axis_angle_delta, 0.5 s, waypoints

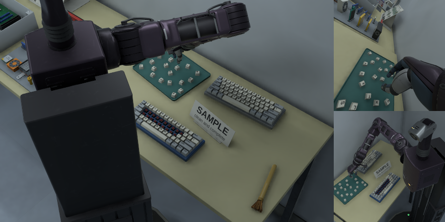R 375 -398 128, 0 0 -100, 99 10 0, 10, tips 13 23 104, 13 56 105, 5 36 63, -8 34 56, -18 33 50. Base. Camera -781 -10 1260, 62 -18 -76, -31 -95 -2

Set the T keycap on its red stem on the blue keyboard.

position: -1.9 -1.2 -4.9; rotation: -0.01 0.00 -1.00 44.2; gripper: 1.0; thumb: -0.1 0.0 0.0; index: 0.0 0.0 0.0; middle: 0.0 0.0 0.0; ring: 0.0 0.0 0.0; little: 0.0 0.1 -0.1
base: 0.0 0.0 0.0
